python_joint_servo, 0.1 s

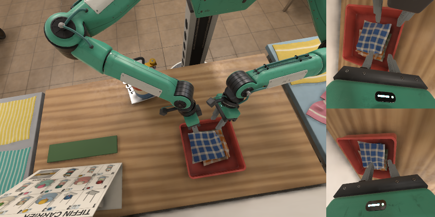R joints 88 52 -112 113 -114 49 154, 572 -212 126, 31 23 -92, -94 -6 -33, 42. L joints 68 11 -88 95 49 -73 -3, 572 -112 122, 34 -24 -91, -94 -5 -34, 42. Torso joints 711. Base. Camera 717 -327 763, -36 -1 -93, 15 99 -6
right.servo_j([1.542, 0.914, -1.955, 1.974, -1.986, 0.859, 2.690])
right.gripper.move(0.042)
left.servo_j([1.193, 0.191, -1.542, 1.656, 0.863, -1.276, -0.047])
left.gripper.move(0.042)
torso.move(0.711)
base.move(0.000, 0.000, 0.000)

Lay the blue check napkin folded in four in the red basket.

right.servo_j([1.614, 0.949, -1.951, 2.000, -1.856, 0.955, 2.604])
right.gripper.move(0.070)
left.servo_j([1.244, 0.267, -1.527, 1.744, 0.988, -1.352, -0.073])
left.gripper.move(0.068)
torso.move(0.710)
